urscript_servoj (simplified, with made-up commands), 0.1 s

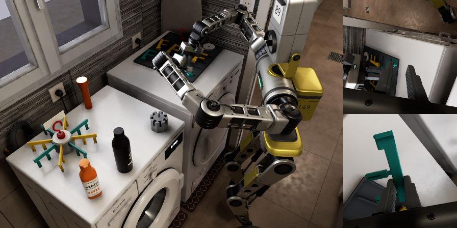R joints 125 65 -114 117 -83 71 -66, 445 -243 1077, 34 17 -92, 82 42 38, 16. L joints 102 16 -85 69 142 -85 21, 429 -51 1164, -43 -59 -68, 39 56 -73, 24. Torso joints 430. Base. Camera 401 1005 1915, 6 -72 -69, -100 -9 0
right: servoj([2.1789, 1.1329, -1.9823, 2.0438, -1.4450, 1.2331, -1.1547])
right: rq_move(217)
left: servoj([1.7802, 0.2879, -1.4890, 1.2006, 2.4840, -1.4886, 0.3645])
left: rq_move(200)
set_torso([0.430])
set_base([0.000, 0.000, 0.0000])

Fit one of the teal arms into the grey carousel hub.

right: servoj([2.1500, 1.1061, -1.9302, 2.0501, -1.3919, 1.1500, -1.2958])
right: rq_move(255)
left: servoj([1.6228, 0.1407, -1.4177, 0.9965, 2.4673, -1.5474, 0.2135])
